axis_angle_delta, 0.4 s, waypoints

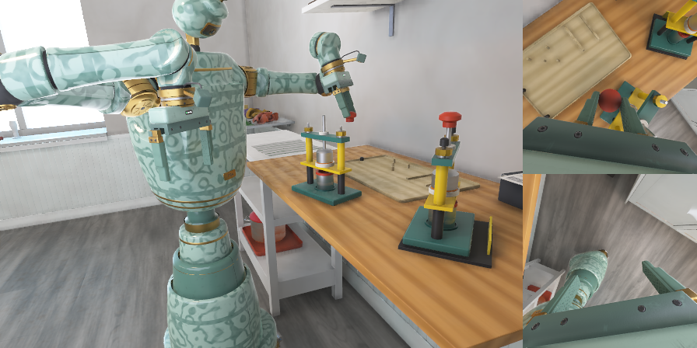R 326 -335 1080, 1 0 -100, 0 -100 0, 110. L 469 203 1119, 35 0 -94, -1 -100 0, 38. Base. Camera 811 -784 1241, -54 79 -28, 83 55 -7

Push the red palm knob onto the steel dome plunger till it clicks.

right position: 0.0 0.0 0.0; rotation: 0.92 -0.39 0.02 0.1
left position: -5.4 -6.8 5.2; rotation: -0.43 0.90 -0.11 0.5; gripper: 2.8
base: 0.0 0.0 0.0
